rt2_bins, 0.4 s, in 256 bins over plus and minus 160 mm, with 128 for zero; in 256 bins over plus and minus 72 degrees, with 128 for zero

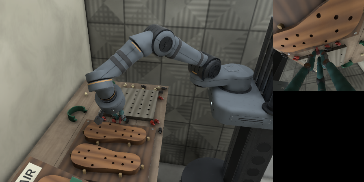R 537 202 47, -8 -50 -86, 92 30 -26, 19. Camera 340 926 648, 15 -83 -54, -98 -17 0

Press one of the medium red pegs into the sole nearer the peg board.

0 128 129 120 128 128 128 221
